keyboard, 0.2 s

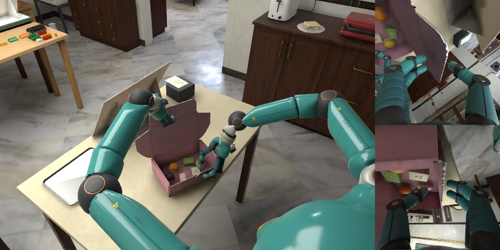R 70 832 718, -50 82 -29, 50 0 -87, 36, tips 0 -27 145, 12 25 146, -12 26 146. L -74 629 826, 24 69 68, -39 -57 72, 43, tips 0 31 145, 12 -30 147, -12 -30 146. Base. Camera 897, 0 64 77, 100 -1 0

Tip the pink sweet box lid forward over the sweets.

R> r1 w1
